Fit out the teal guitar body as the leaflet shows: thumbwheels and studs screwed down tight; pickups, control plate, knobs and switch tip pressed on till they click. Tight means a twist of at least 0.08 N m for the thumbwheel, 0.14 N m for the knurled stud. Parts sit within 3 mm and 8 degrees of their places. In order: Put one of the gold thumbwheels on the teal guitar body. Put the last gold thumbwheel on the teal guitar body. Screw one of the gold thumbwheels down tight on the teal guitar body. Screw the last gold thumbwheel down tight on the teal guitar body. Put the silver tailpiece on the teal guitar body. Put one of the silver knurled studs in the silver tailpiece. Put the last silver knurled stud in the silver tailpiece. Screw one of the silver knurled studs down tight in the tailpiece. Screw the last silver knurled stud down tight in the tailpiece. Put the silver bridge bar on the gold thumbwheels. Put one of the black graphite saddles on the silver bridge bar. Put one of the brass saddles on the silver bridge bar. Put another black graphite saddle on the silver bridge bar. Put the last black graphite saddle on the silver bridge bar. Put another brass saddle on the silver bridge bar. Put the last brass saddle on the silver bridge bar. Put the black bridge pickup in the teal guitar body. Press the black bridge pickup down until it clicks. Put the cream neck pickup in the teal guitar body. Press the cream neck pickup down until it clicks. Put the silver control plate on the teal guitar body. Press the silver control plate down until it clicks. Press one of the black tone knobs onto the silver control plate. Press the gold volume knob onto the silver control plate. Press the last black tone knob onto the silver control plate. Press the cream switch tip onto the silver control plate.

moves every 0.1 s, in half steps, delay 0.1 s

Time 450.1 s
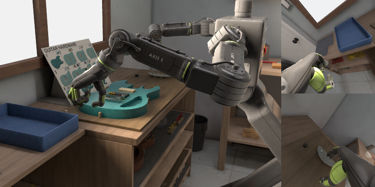C517 R522593721501600500528500596072t515503624i523591625m507590625r490540566l478540559e591538691 L460575466499600501600501498011t517472606i517435608m507456574r490460566l479461559e552550439

R529544570502528500500
R517546539502516500500
R506536515
R501522504
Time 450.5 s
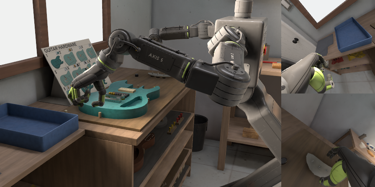C517 R528603735501600500546499589072t515503624i523591625m507590625r490540566l478540559e588542690 L459575466499600501600501498011t517472606i517435608m507456574r490460566l479461559e552550439

hold
hold
hold
R502498500
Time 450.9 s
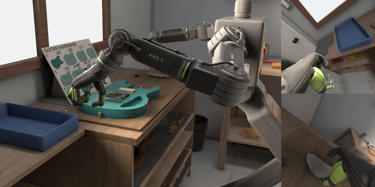C517 R527605735501600501545499589072t515503624i523591625m507590625r490540566l478540559e588543690 L459575466499600501600501498011t517472606i517435608m507456574r490460566l479461559e552550439

R502502500
R504514497
R507526495500498500500
R506532497
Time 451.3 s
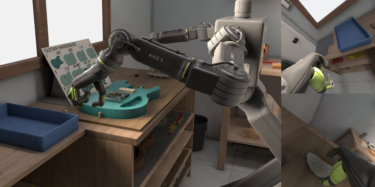C517 R528608735501600501545499589072t515503624i523591625m507590625r490540566l478540559e588544690 L459575466499600501600501498011t517472606i517435608m507456574r490460566l479461559e552550439

R504534501500498500500
R502534500
R502532500e495508495
R502522500
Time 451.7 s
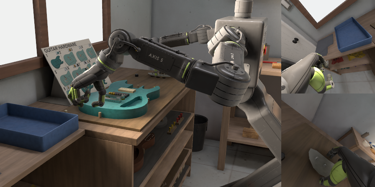C517 R528615734501600500544499590072t515503624i523591625m507590625r490540566l478540559e587547689 L459575466499600501600501498011t517472606i517435608m507456574r490460566l479461559e552549439

R502512500
hold
hold
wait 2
Rt500506500i500493500m500494500
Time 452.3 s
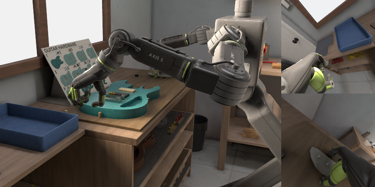C517 R528617734501600501544499590072t515503624i523591625m507590625r490540566l478540559e587547689 L459575466499600501600501498011t517472606i517435608m507456574r490460566l479461559e552549439

R504496499t500503500i500498500m500499500
Rt500507500i500496500m500497500r500501498l501500499
Ri500495500m500495500r500501500l501499501
Rm500495500
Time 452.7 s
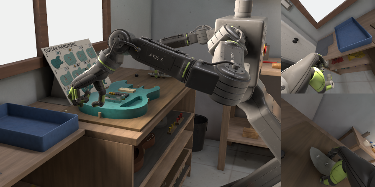C517 R528617734501600501544499590061t515510624i523585625m506586625r490540565l479539559e587547689 L459575466499600501600501498011t517472606i517435608m507456574r490460566l479461559e552549439

Rt500504500i500495500m500495500r500500501
Rt500501500i500499500m500499500
Rt500506500i500498500m500498500r500500498l500501498
Rr500500497l500500497
Rt500506500i500496500m500498500
Rt501506500m500497500r500500497l500500497
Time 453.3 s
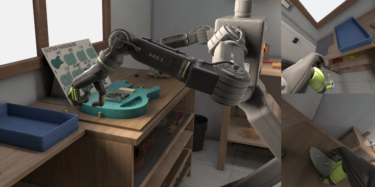C517 R528617734501600500544499590056t515512624i524583625m506582625r490540564l479539558e587547689 L459575466499600501600501498011t517472606i517435608m507456574r490460566l479461559e552549439

R500498498r500500497
Ri500496500l500501498
Rm500498499r499501498l500501498
R502498500
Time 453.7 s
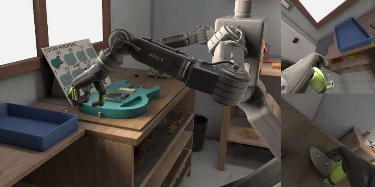C517 R528617734501600501544499590055t515512625i524582625m507581625r490541560l479540555e587547689 L459575466499600501600501498011t517472606i517435608m507456574r490460566l479461559e552549439

hold
R502494500r500501499
R502488500
R502478500
R502468500
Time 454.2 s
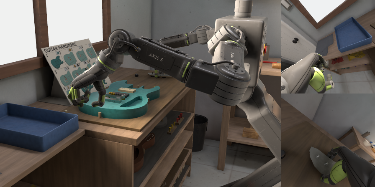C517 R528616734501600500544499590055t515512625i524582625m507581625r490542560l478540554e588546689 L459575466499600501600501498011t517472606i517435608m507456574r490460566l479461559e552549439

R502452500
R502436498
R500426488500496500500
R494422467500490500500
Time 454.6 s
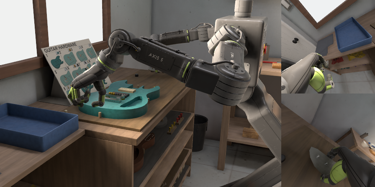C517 R528605734501600501544499590055t515512625i524582625m507581625r490542559l478540554e590542691 L459575466499600501600501498011t517472606i517435608m507456574r490460566l479461559e552549439

R488434438500482500500e515466508
R482452407500474500500
R477472384500468500500
R472486373498466500500
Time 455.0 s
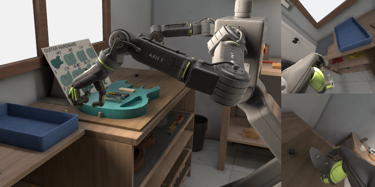C517 R524593718501600501529499596055t515512625i524582625m507581625r490542559l478540554e593537692 L459575466499600501600501498011t517472606i517435608m507456574r490460566l479461559e552549439

R473496371498464498500
R473498369498462500500e475498493
R473500367498462500500e461496487
R473498369498464500500
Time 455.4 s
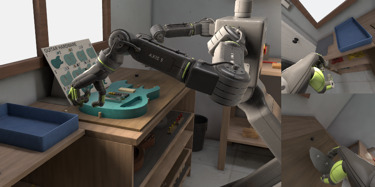C517 R518592690500600501502499600055t515512625i524582625m507581625r490542559l478540554e588537690 L459575466499600501600501498011t517472606i517435608m507456574r490460566l479461559e552549439

R473498369498464500500
R473500371498462500500
R473498371500462500500e436500467
R473498371500464500500e427480458
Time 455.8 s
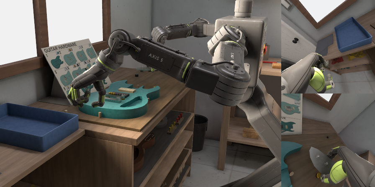C517 R512592662501600500475500597055t515512625i524582625m507581625r490542559l478540554e575538684 L459575466499600501600501498011t517472606i517435608m507456574r490460566l479461559e552549439

R473498371498464500500e426474452
R475498372498464500500e428486446
R475496372498462502500e431498439
R475498372500462500500e430502430
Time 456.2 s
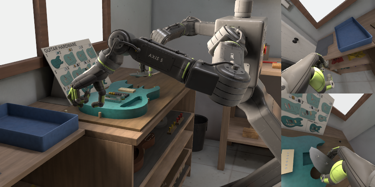C517 R505592634501600500450500586055t515512625i524582625m507581625r490542559l478540554e559535673 L459575466499600501600501498011t517472606i517435608m507456574r490460566l479461559e552549439

R474498374500464500500e435502427
R474498374498464500500e440500421
R475498372498464502500e446498420
R475498372500462502500
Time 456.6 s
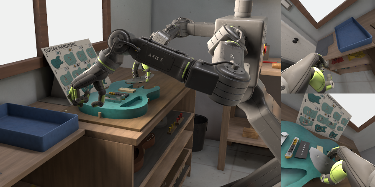C517 R499592606501600500428501569055t515512625i524582625m507581625r490542559l478540554e546535656 L459575466499600501600501498011t517472606i517435608m507456574r490460566l479461559e552549439

R476508378500464500500
R478524388500468500500
R484538419498476502500e481542443
R495546461498488502500e496558471
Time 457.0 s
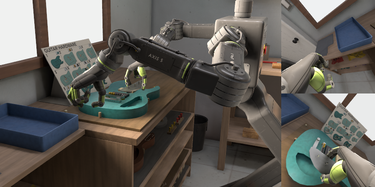C517 R493596580501600501413500549055t515512625i524582625m507581625r490542559l478540554e538540640 L459575466499600501600501498011t517472606i517435608m507456574r490460566l479461559e552549439

R501542492e503556490
R503530504e506544499
R501514504e504526499
R502502502
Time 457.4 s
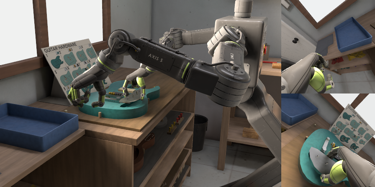C517 R493604577501600500411501546055t515512625i524582625m507581625r490542559l478540554e539549639 L459575466499600501600501498011t517472606i517435608m507456574r490460566l479461559e552549439

hold
hold
hold
hold
hold
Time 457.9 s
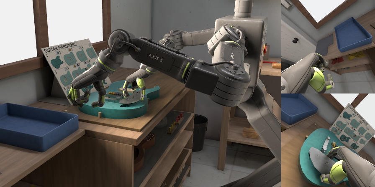C517 R493604577500600500411500546055t515512625i524582625m507581625r490542559l478540554e540549639 L459575466499600501600501498011t517472606i517435608m507456574r490460566l479461559e552549439

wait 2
R504498503496500501500
R503500504492500501500
R503502504494500501500
R502502502
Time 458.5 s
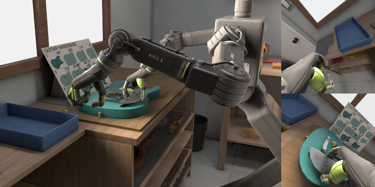C517 R493605578500600496411502546055t515512625i524582625m507581625r490542559l478540554e540550641 L459575466499600501600501498011t517472606i517435608m507456574r490460566l479461559e552549439

R502502500
hold
R504500501
R504500503
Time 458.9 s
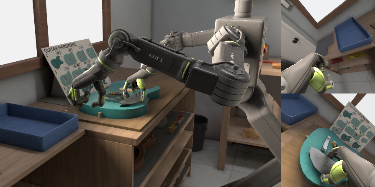C517 R493606577500600496411501546055t515512625i524582625m507581625r490542559l478540554e540551641 L459575466499600501600501498011t517472606i517435608m507456574r490460566l479461559e552549439

R502500502
R502500500
hold
hold
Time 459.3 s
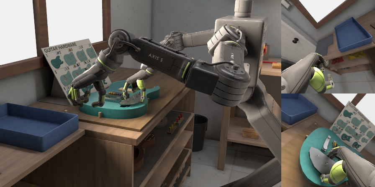C517 R493606577500600496411501546055t515512625i524582625m507581625r490542559l478540554e541551641 L459575466499600501600501498011t517472606i517435608m507456574r490460566l479461559e552549439

hold
R502498502t500503500i499498500m500499500
Rt500501500i500499500m500499500
Rt500498500i500502500m500502500
Rt500496500i500504500m500505500
Rt500496500i500505500m500506500
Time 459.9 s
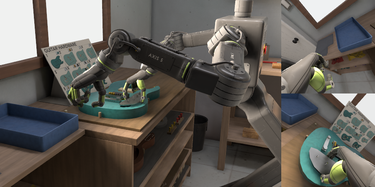C517 R493606577500600496411501546057t515510625i524583625m507581625r490542559l478540554e541551641 L459575466499600501600501498011t517472606i517435608m507456574r490460566l479461559e552549439

hold
hold
hold
Rr500499503l500500502
Rr500498503
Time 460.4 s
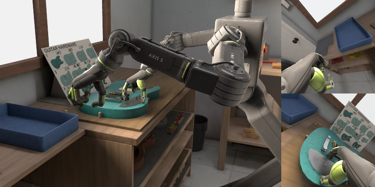C517 R493606578500600496411501546065t515507625i524587625m507587625r490542560l478540554e541551641 L459575466499600501600501498011t517472606i517435608m507456574r490460566l479461559e552549439

Rr500498503
R502496500r500500502l500500502
hold
Rr500500502
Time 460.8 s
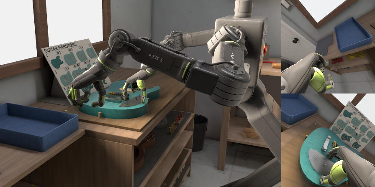C517 R493606577500600496411501546065t515507625i524587625m507587625r490541564l478540557e541551641 L459575466499600501600501498011t517472606i517435608m507456574r490460566l479461559e552549439

Rr500500502l501500501
hold
Rl500500501
R504494503t500510500i500488500m500488501r500500501l500499502
R502488502
R502486502t500510500i500488500m500488500
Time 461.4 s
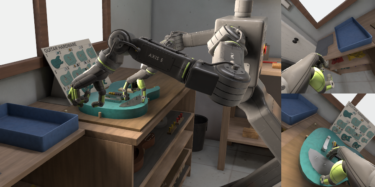C517 R493605578500600496411501546050t515513625i524579626m507578626r490540566l478539559e541551641 L459575466499600501600501498011t517472606i517435608m507456574r490460566l479461559e552549439

Rt500508500
Rt500503500i500496500
Rt500503500
Rt500502499i500497499m500498499
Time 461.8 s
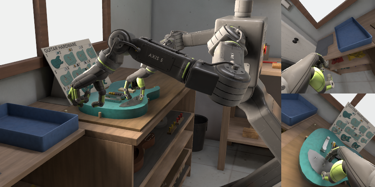C517 R493604578500600496411501546038t515520625i524572625m507573625r490540566l478539560e540550641 L459575466499600501600501498011t517472606i517435608m507456574r490460566l479461559e552549439

Rt500508498i500496499m500495499r500500498l501500498
R502500500502500500500t500501500i500501500m499500500r499500500l501500500
R502504500i500502501m500501501r500500501
R502508500502500498500r500500501l500500501
R502508500504500499500
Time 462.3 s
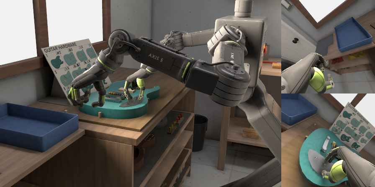C517 R493605578500600497411501546035t515522624i524572626m506572625r490540566l479539559e540551640 L459575466499600501600501498011t517472606i517435608m507456574r490460566l479461559e552549439

R502508500e500516488
R502508500e503526492
R504510501500500498500e503522492
hold
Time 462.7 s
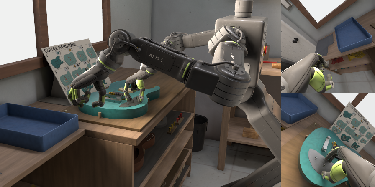C517 R493606577500600499411501546036t515521624i524573626m507572625r490540566l479539560e541554639 L460575466499600501600501498011t517472606i517435608m507456574r490460566l479461559e552549439

hold
hold
Rm499500500
R504502503t500504499i500497499m500498499
R504486503t501511498i499494499m500495499r500500498l500500498
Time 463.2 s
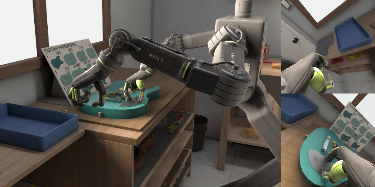C517 R493606577501600499411501547036t515522624i524573626m506572625r490540566l479539560e541554639 L460575466499600501600501498011t517472606i517435608m507456574r490460566l479461559e552549439

R503462506t501517496i499491498m500492498r500500497l501500497
R502438512t501516496i499492498m500493498r500500497
R503436541500504500500i500494499m500494499r500500497l501501497
R503452587500508500500t499488503i501504502m500504502r500500502l500500502
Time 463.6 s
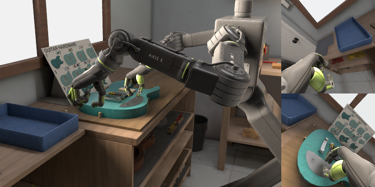C517 R493597580501600499412501547011t516538621i523563623m506564623r490540563l479539557e541549643 L459575466499600501600501498011t517472606i517435608m507456574r490460566l479461559e552549439

R502472621500510500500i501506502r500500502l500500502e537482588
R501488633500510500500l500499502e550482597
R500496635500510500500t500495501r500500502l500500502
R503498633500510500500
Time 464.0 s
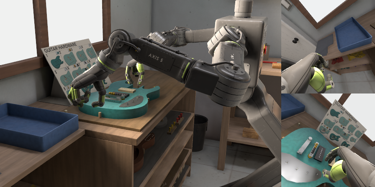C517 R493592605501600499415501553028t515525624i524568625m506569625r490540565l479539558e552546663 L459575466499600501600501498011t517472606i517435608m507456574r490460566l479461559e552549439

R503498633500510500500r500500501
R500498635500512500500e570490570
R502498635500512500500e565488557
R502498635502512500500e566490551
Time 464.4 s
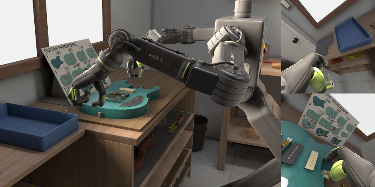C517 R493592634501600499420501560029t515525624i524569625m506569625r490540566l479539560e567545678 L459575466499600501600501498011t517472606i517435608m507456574r490460566l479461559e552549439

R502500635500510500500e563494543
R500498635500510502500e558490536
R502498635500510502500
R502496635502512500500
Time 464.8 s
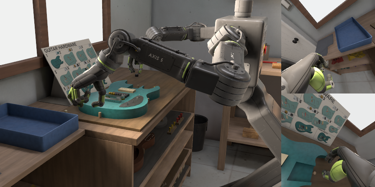C517 R493593664501600499425501566029t515525624i524569625m506569625r490540566l479539560e580543687 L459575466499600501600501498011t517472606i517435608m507456574r490460566l479461559e552549439

R502498635500512500500
R501498633500510500500
R500498635502510502500e519492509
R502498635502512502500
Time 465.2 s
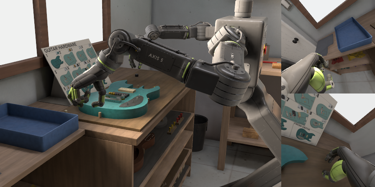C517 R493593693501600499430502572029t515525624i524569625m506569625r490540566l479539560e586542689 L459575466499600501600501498011t517472606i517435608m507456574r490460566l479461559e552549439

R502498635500512502500
R503500633500510500500
R501512627502510500500
R499530617502510502500
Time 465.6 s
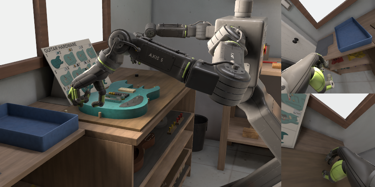C517 R493593722501600499436502577029t515525624i524569625m506569625r490540566l479539560e583543688 L459575466499600501600501498011t517472606i517435608m507456574r490460566l479461559e552549439

R500544591502508502500
R501548553
R501540524502502500500
R499528508502502500500
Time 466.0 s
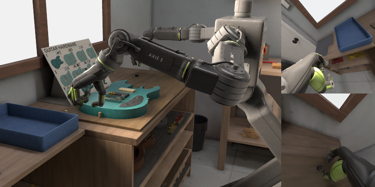C517 R494603739501600499440501580029t515525624i524569625m506569625r490540566l479539560e574547683 L459575466499600501600501498011t517472606i517435608m507456574r490460566l479461559e552549439

R498514500
R500506498
hold
hold
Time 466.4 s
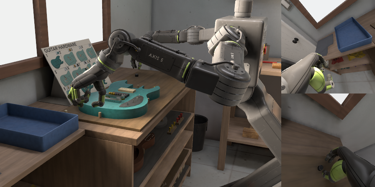C517 R493606740501600500441500580029t515525624i524569625m506569625r490540566l479539560e573548682 L459575466499600501600501498011t517472606i517435608m507456574r490460566l479461559e552549439

hold
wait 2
R502498498
hold
hold
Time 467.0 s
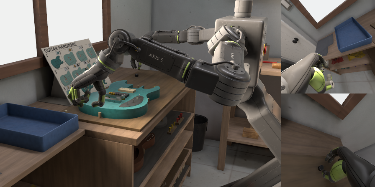C517 R493606739501600500441500580029t515525624i524569625m506569625r490540566l479539560e574548682 L459575466499600501600501498011t517472606i517435608m507456574r490460566l479461559e552549439

hold
R502524502
R501546504
R502548502
R502534502
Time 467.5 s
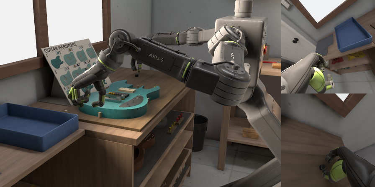C517 R493612740501600500441500580029t515525624i524569625m506569625r490540566l479539560e571551680 L459575466499600501600501498011t517472606i517435608m507456574r490460566l479461559e552549439

R502520500
R502508500
R502502500
hold
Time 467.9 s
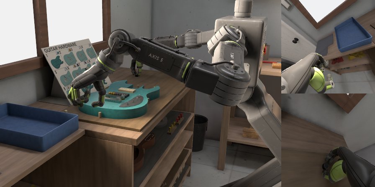C517 R493616740501600500441500580029t515525624i524569625m506569625r490540566l479539560e569553679 L459575466499600501600501498011t517472606i517435608m507456574r490460566l479461559e552549439

hold
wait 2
R504498501t500505500i500495500m500495500
R504498499
Ri500495500m500494500
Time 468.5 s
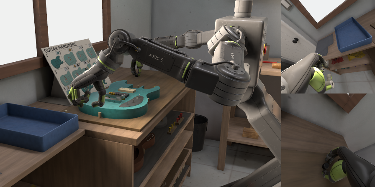C517 R493616740501600500441500580022t515528624i524565625m506565626r490540566l479539560e570553679 L459575466499600501600501498011t517472606i517435608m507456574r490460566l479461559e552549439

Rt500504500i500495500m500494500
Rt500504500i500495500m500495500
R502498500i500495500m500494500
Rt500503499i499498499m500498499
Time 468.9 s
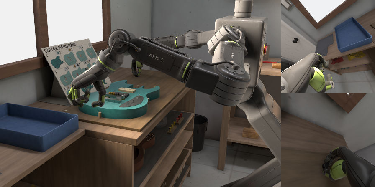C517 R493616740501600500441500580015t515530625i524561626m506560626r490540566l479539560e570553679 L459575466499600501600501498011t517472606i517435608m507456574r490460566l479461559e552549439

Rt501512496i499495498m500495497r500501498l500500498
Rt502521493i498491497m499492495r500500497l501500497
R502492500t502523492i498489496m499490495
R502486500i498488496m499489495r500500497l501501497
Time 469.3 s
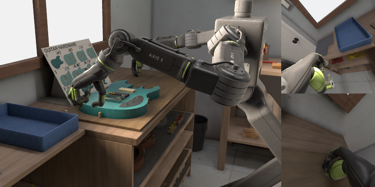C517 R493616740501600500441500580013t515533624i524561626m506559625r490540564l479539557e570553679 L459575466499600501600501498011t517472606i517435608m507456574r490460566l479461559e552549439

R504474501r500500497
R504464501l500500498e510476513
R504446501m500490496r500500497l500500498e514470516
R503430496e520468517
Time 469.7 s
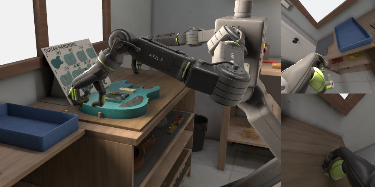C517 R493609740501600500441500580012t515533624i524560625m505559625r490540561l479540555e573548682 L459575466499600501600501498011t517472606i517435608m507456574r490460566l479461559e552549439

R503424480500496500500r500500497l500501498
R502428456500492500500
R502444424500488500500
R502460395498484500500r500501498l500501498
